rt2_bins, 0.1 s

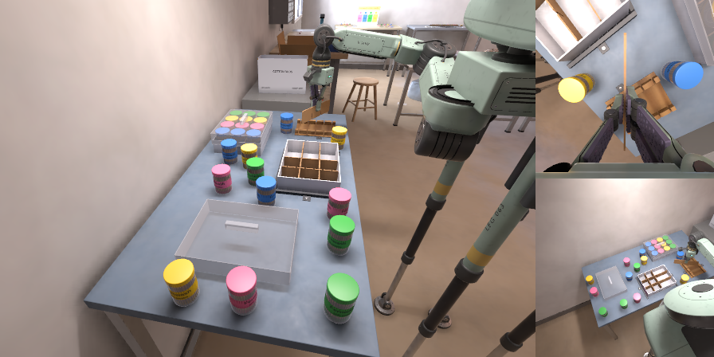R 549 -357 142, 0 0 -100, 84 -55 0, 2. Base. Camera 526 656 506, 18 -80 -58, -98 -21 -1

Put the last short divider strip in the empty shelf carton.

0 128 139 128 128 128 114 255 128 128 128
